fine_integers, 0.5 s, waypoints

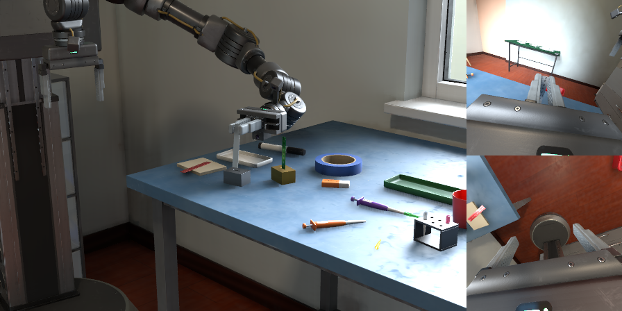R 456 -25 202, 0 0 -100, 0 -100 0, 110. L 654 281 129, 38 -92 0, -92 -38 -1, 14. Camera 1977 -545 533, -82 50 -29, 53 85 -2
45649,-2489,20239,31413,7,-1,11000,65407,28054,12855,14871,-10035,14965,1404

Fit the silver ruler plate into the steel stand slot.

45679,-2542,20232,31421,8,-3,11000,65000,28010,12489,15917,-10708,14206,46
